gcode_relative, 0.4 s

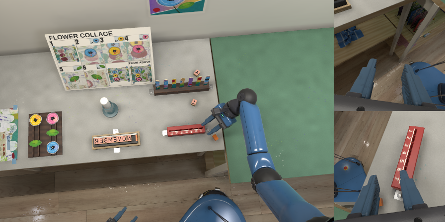R 450 -388 94, 21 66 -72, 94 -34 -3, 36. L 477 88 114, 1 -73 -68, -100 -2 0, 44. Base. Camera 428 -84 1383, 15 -19 -97, -77 -63 0

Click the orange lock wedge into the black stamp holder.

T1 G91 G1 X-48.6 Y-18.0 Z-8.8 A1.6 B-2.2 C2.7 S35.8
